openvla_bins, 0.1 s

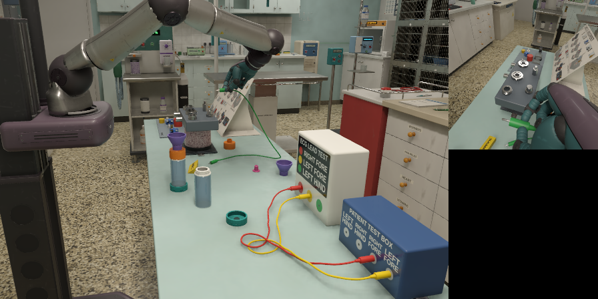R 2 -193 1266, -51 84 18, -20 -33 92, 2, tips 17 34 106, 18 56 108, 7 45 63, -10 42 56, -22 42 51. Base. Camera 486, 0 -95 -31

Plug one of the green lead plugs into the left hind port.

128 108 117 129 146 134 0 128 127 129 128 128 128 128 128 128 128 129 128 128 128 128 128 128 128
